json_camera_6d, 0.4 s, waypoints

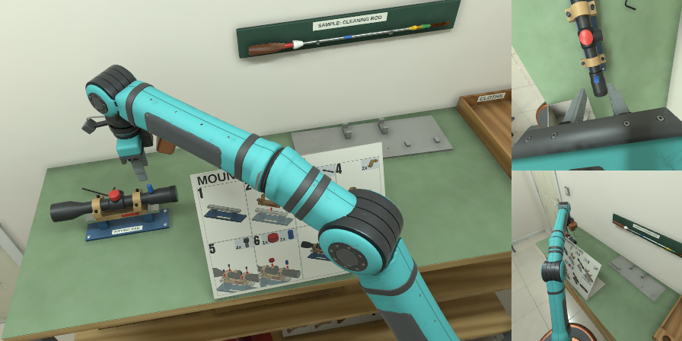R -270 -4 1018, 7 69 72, -15 -70 70, 39. Base. Camera 1757, -7 -69 -72
{"arm": {"position": [-0.270, -0.004, 1.018], "rotation": [-0.986, 0.155, -0.057, -0.151, -0.703, 0.695], "gripper": 0.039}, "base": [0.000, 0.000, 0.000]}

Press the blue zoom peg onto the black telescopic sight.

{"arm": {"position": [-0.273, -0.032, 0.987], "rotation": [-0.986, 0.155, -0.058, -0.151, -0.703, 0.695], "gripper": 0.039}, "base": [0.000, 0.000, 0.000]}
